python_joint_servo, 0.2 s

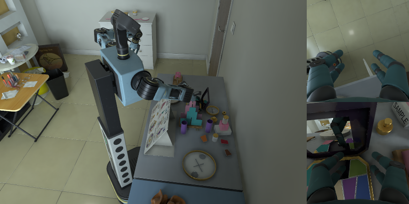R joints 61 4 -104 57 -145 75 28, 560 -100 818, 44 -40 -80, -69 -73 -1, 63, tips 19 -39 131, 19 40 131, -19 40 131, -19 -40 131. L joints 85 95 -94 99 -106 92 38, 340 580 1022, -18 27 -94, 84 54 -1, 67, tips 19 42 131, 19 -42 131, -19 -41 131, -19 42 131. Torso joints 797. Base. Camera -294 -975 1926, 35 66 -66, 87 -49 -3
right.servo_j([1.067, 0.077, -1.812, 0.993, -2.526, 1.309, 0.491])
right.gripper.move(0.063)
right.move_thumb(0.019, -0.039, 0.131)
right.move_index(0.019, 0.040, 0.131)
right.move_middle(-0.019, 0.040, 0.131)
right.move_ring(-0.019, -0.040, 0.131)
left.servo_j([1.483, 1.651, -1.647, 1.724, -1.852, 1.614, 0.659])
left.gripper.move(0.067)
left.move_thumb(0.019, 0.042, 0.131)
left.move_index(0.019, -0.042, 0.131)
left.move_middle(-0.019, -0.041, 0.131)
left.move_ring(-0.019, 0.042, 0.131)
torso.move(0.797)
base.move(0.000, 0.000, 0.000)

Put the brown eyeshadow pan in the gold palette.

right.servo_j([1.095, 0.108, -1.802, 1.054, -2.515, 1.341, 0.488])
right.move_thumb(0.019, -0.040, 0.131)
left.move_middle(-0.019, -0.042, 0.131)
left.move_ring(-0.019, 0.041, 0.131)
